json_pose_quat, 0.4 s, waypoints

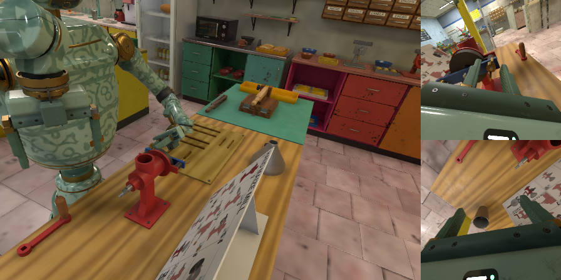R 410 -287 340, 0 0 -100, 50 87 0, 110. L 369 39 152, 1 -100 1, -81 -1 -59, 38. Base. Camera 799 -523 622, -32 80 -51, 90 43 10
{"right": {"position": [0.410, -0.287, 0.340], "rotation": [0.001, 0.259, 0.966, 0.000], "gripper": 0.110}, "left": {"position": [0.369, 0.039, 0.152], "rotation": [0.321, 0.323, -0.627, 0.632], "gripper": 0.038}, "base": [0.000, 0.000, 0.000]}

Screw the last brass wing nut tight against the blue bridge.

{"left": {"position": [0.369, 0.038, 0.152], "rotation": [0.318, 0.325, -0.626, 0.634], "gripper": 0.000}}
